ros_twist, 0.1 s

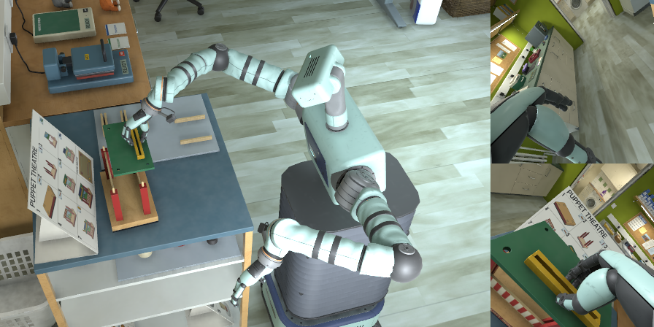R 665 -184 242, 5 1 -100, 100 7 5, 17, tips 14 26 104, 18 55 106, 4 55 105. L 462 402 203, 0 0 -100, -91 -42 0, 81, tips 13 10 103, 18 -89 104, 3 -90 105. Base. Camera 721 1164 1525, -20 -66 -72, -96 27 3

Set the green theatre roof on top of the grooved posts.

right_twist: {linear: {x: 0.049, y: 0.058, z: -0.081}, angular: {x: 0.00, y: 0.00, z: 0.00}}
right_gripper: {position: 0.002}
right_thumb: {thumb_x: 0.000, thumb_y: 0.000, thumb_z: 0.000}
right_index: {index_x: 0.000, index_y: 0.000, index_z: 0.000}
right_middle: {middle_x: 0.000, middle_y: 0.000, middle_z: 0.000}
left_twist: {linear: {x: 0.002, y: 0.006, z: -0.003}, angular: {x: 0.00, y: 0.00, z: 0.00}}
left_gripper: {position: 0.081}
left_thumb: {thumb_x: 0.000, thumb_y: 0.000, thumb_z: 0.000}
left_index: {index_x: 0.000, index_y: 0.000, index_z: 0.000}
left_middle: {middle_x: 0.000, middle_y: 0.000, middle_z: 0.000}
cmd_vel: {linear: {x: 0.000, y: 0.000}, angular: {z: 0.00}}
